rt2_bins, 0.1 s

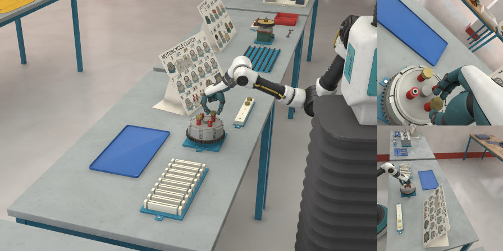R 490 -336 129, 0 -1 -100, 98 -20 0, 25, tips 15 26 124, 23 66 125, 6 66 126, -10 41 57, -22 41 51. Base. Camera 482 1543 1054, 5 -88 -47, -100 -6 1

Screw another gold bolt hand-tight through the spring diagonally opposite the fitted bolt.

0 128 128 128 127 128 167 188 128 128 128 128 128 128 128 128 128 128 128 131 128 128 128 128 128 128
